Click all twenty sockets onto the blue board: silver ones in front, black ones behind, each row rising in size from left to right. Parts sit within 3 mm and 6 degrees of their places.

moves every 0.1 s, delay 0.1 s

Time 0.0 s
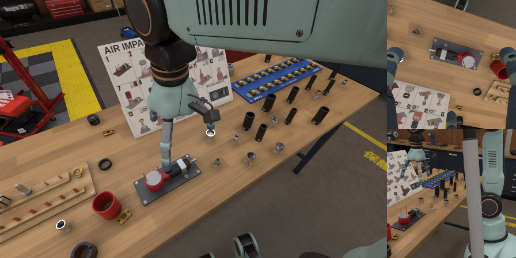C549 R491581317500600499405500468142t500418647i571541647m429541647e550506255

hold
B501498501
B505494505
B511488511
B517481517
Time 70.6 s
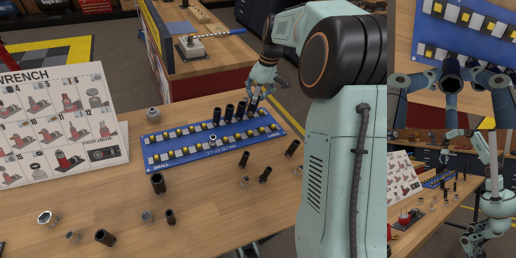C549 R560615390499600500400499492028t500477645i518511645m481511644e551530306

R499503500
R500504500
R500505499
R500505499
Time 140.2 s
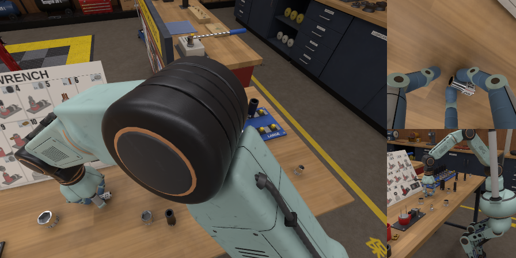C549 R428639302500600500594500533026t500473647i516508645m484509646e498530278

R502496501
hold
hold
hold
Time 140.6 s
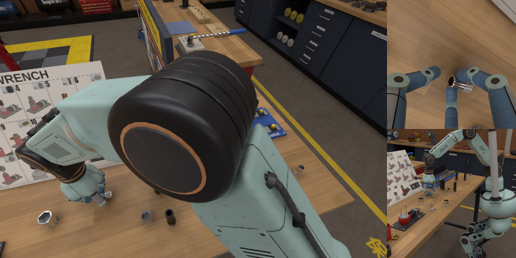C549 R428637303499600500594501533026t500473647i515508645m484509646e499529277

R503497501
R506494502
R508493503500500499500
R509493503
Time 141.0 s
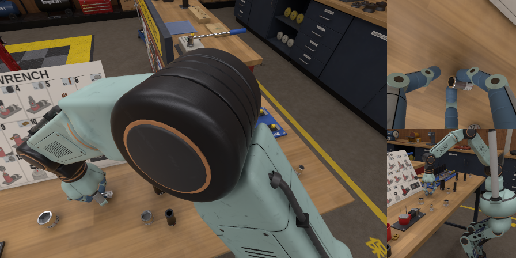C549 R430636303499600500594501533026t500473647i515508645m484509646e500528277

R509495503
R509497503
R505498502
hold
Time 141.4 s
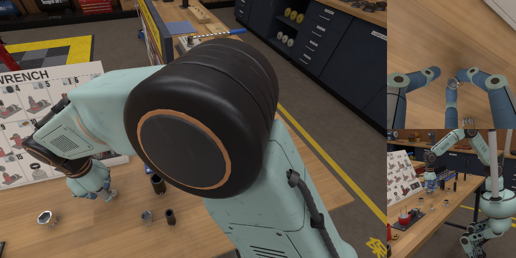C549 R433634304500600500594500533026t500473647i515508645m484509646e503526277

R500500500
hold
R500500500500500501500
R501500500498500507500
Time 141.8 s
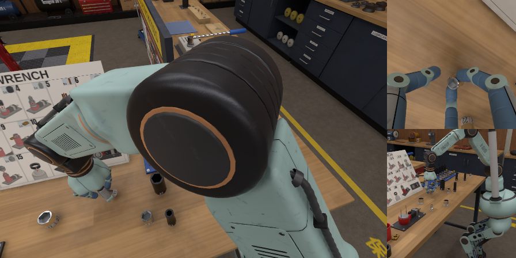C549 R434634304500600500594500533026t500473647i515508645m484509646e503526277

R502499500495500513500
R503497501494500516500
R503497501494499516500
R503498501494499516500
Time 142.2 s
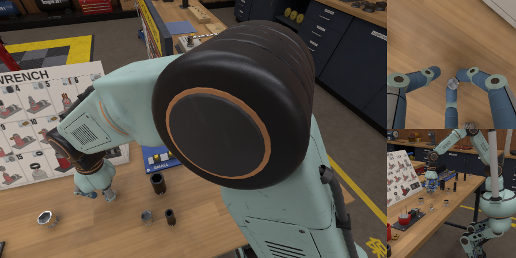C549 R434633304484599494593517533026t500473647i515508645m484509646e509523278

R502499501494500517500
R503499501494500517500
R503499502494500516500
R503499501493500516500
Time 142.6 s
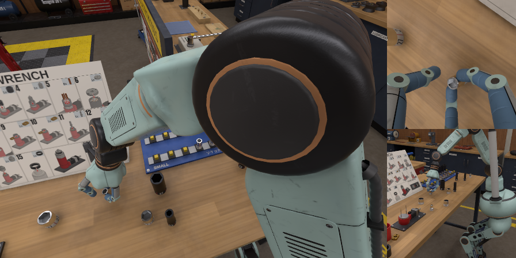C549 R434633304461591486585542531026t500473647i515508645m484509646e517520279

R503499501494500517500
R503500501494500516500
R503501502495500513500
R501501502497500508500
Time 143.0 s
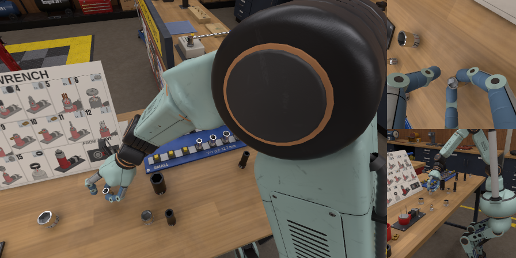C549 R435632305441577478573563526026t500473647i515508645m484509646e520520282

hold
R500500499500500501500
hold
hold
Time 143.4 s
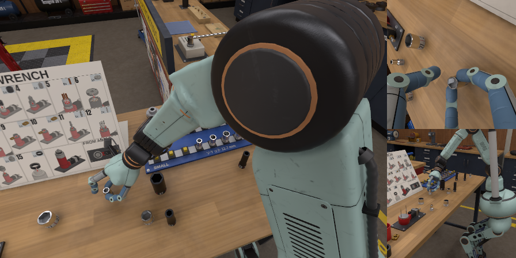C549 R435632305435572477568569524026t500473647i515508645m484509646e520521284

hold
R500501500
R500502500
R500503500
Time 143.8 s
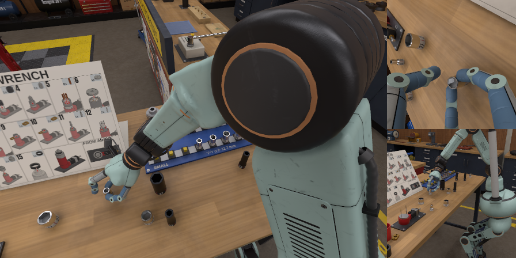C549 R435632305435572477568569524026t500473647i515508645m484509646e520521284

R500503500
R500502500
R500502500
R500503500
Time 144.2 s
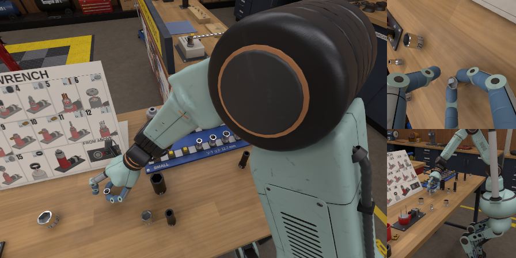C549 R435634305435572477568569524026t500473647i515508645m484509646e519521284

R500503500
hold
hold
hold
Ri499500500m501500500
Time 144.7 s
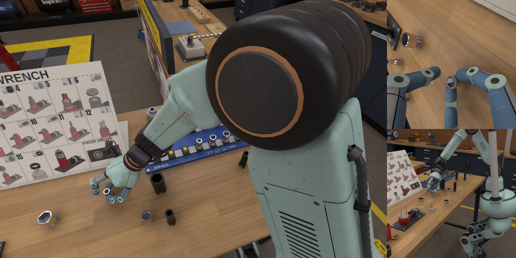C549 R435634305435572477568569524025t500473647i516507645m484508646e519522285

Ri500501500m500501500
Rt500498500i502501500m498501500
Rt500495500i504503500m496503500
Rt500493500i510507500m490506500
Rt500498500i509507501m490506501
Ri507505501
hold
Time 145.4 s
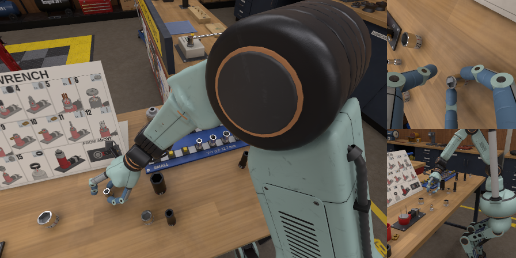C549 R435635305435572477568569524041t500467647i523513645m477513646e519522285

Ri502501501
hold
Rm500501500
hold
R500497500500500499500
R500491500501500496500
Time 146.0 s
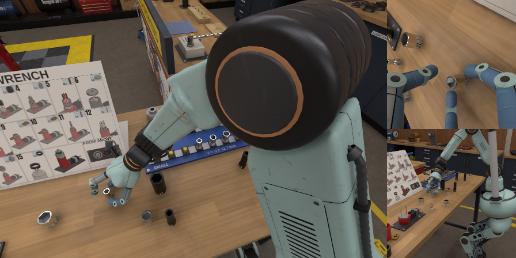C549 R435635305435572477568569524046t500469647i527515647m474515647e519522285

R499489499503500492500
R499491499505500487500
R498493499506500483500
R498494500507500482500
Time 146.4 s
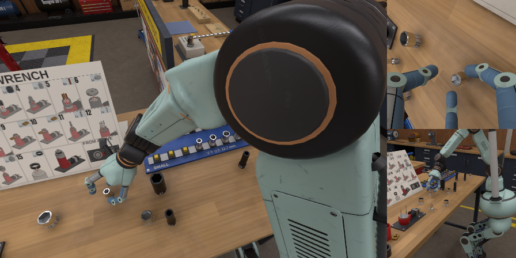C549 R435631305444580479576560527046t500469647i527515647m474516647e520519281

R498495500507500482500
R498495500507500482500
R498496499506500481500
R498496499506500481500
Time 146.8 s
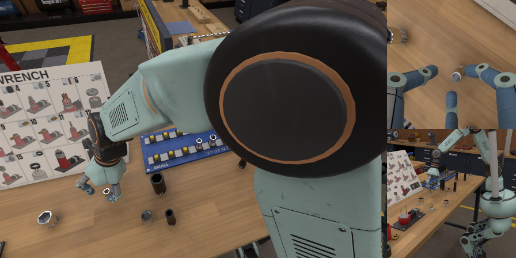C549 R435629305467594488588535532046t500469647i527515647m474516647e517519277

R499495499507500482500
R499495499507501482500
R499497500506501486500
R499499500503500493500
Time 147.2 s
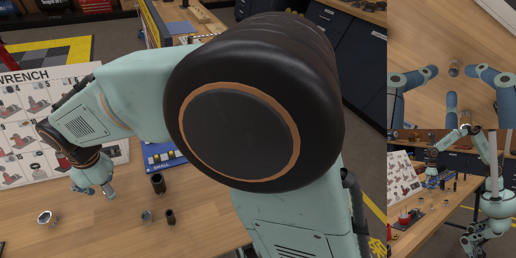C549 R435627305494600497594507533046t500469647i527515647m474516647e509522276

hold
hold
hold
R500507501t500512500i489494500m510494500
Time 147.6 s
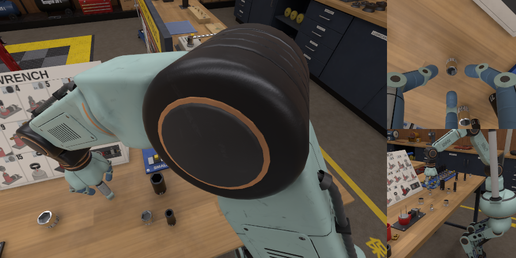C549 R435627305500600500594500534046t500469647i527515647m474516647e507523276

R500515501
R500518501t500513500i489494500m511494500
R500516501t500503499i496498499m504498499
R501512501t500509496i488493494m512493494
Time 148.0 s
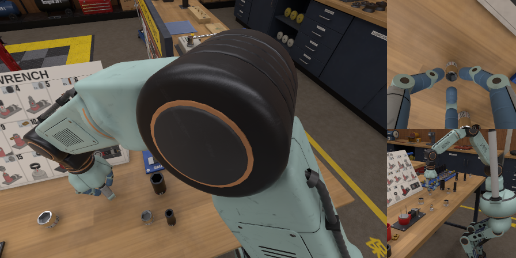C549 R435632305500600500594500534024t500481647i517510647m482511647e505525277

R500508501t500503499i496498499m503498499
R500505500t500510496i488493494m511493494
R500503500t500517492i481489488m519489488
Rt500520489i476486484m523486484
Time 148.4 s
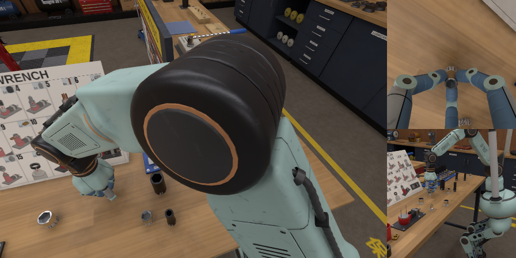C549 R435635305500600500594500534016t500484646i513508645m486508645e504526278

Ri478487485
Rt500518490
hold
Rm523488485
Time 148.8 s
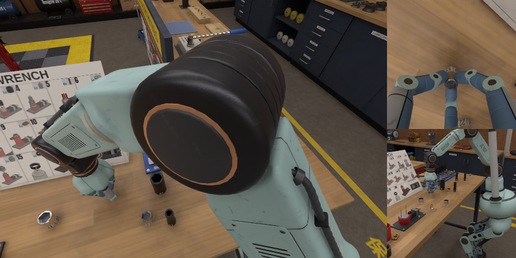C549 R435635305500600500594500534012t500486645i511507644m487507644e504526278

hold
hold
R500493500
R502482501
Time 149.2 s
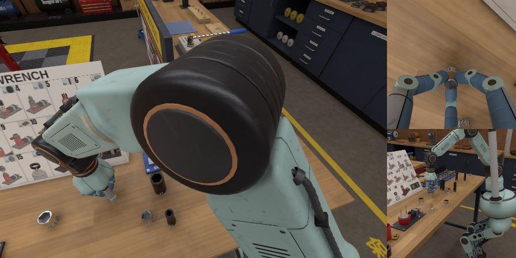C549 R436635305500600500594500534012t500486645i511507644m487507644e504526278

R508470505500501501500t500516492i484487489m521491488
R516464511500503501500t500512494i488489492m517493491
R527470518500505500500t500514492i486488490m519492489
R536480524500505500500t500517491i483487488m522490487
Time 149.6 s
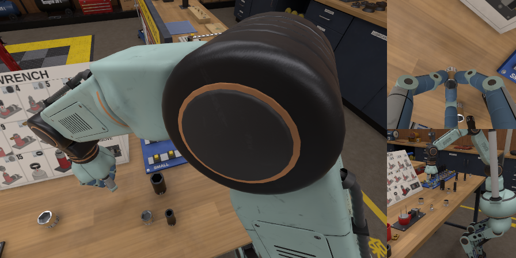C549 R440623309499600500595501531013t500486645i511507645m487507645e510521276

R541490528500505501500t500519489i480485485m524489485
R542496529500506500500
R541500529500506500500
R541501528500505499500
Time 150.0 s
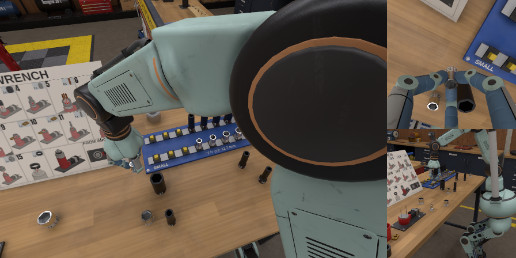C549 R458619321498600500597502522012t500486645i511507645m487507645e522516276

R542501528501505499500
R542501529501506499500
R543502529500506499500
R541503528500505499500
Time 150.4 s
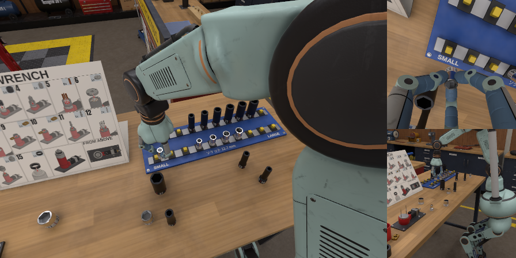C549 R476620333498600500599502514012t500486645i511507645m487507645e529515277

R536505525
R530507521
R520510514
R510512507501500500500
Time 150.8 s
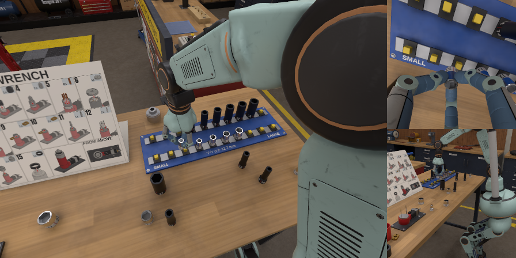C549 R491622343498600500599502511012t500486645i511507645m487507645e533515279

R504508502
Ri481484485
hold
hold
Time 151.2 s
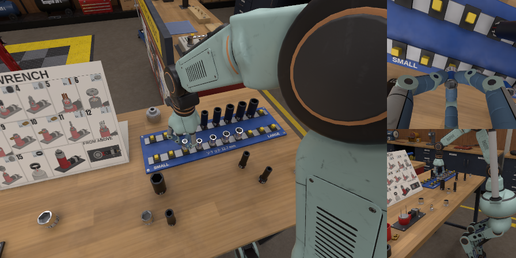C549 R493625344498600501599502511012t500486645i511507645m487507645e533515281

hold
R500502500499499500500
R500504501
R500505501499499501500
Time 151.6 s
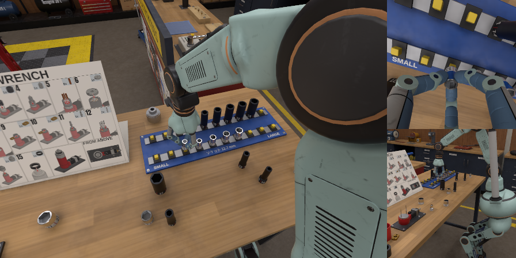C549 R493625344498600500599502512012t500486645i511507645m487507645e533516281

R500505500
R500506500500500500500
R500506500
R500506500
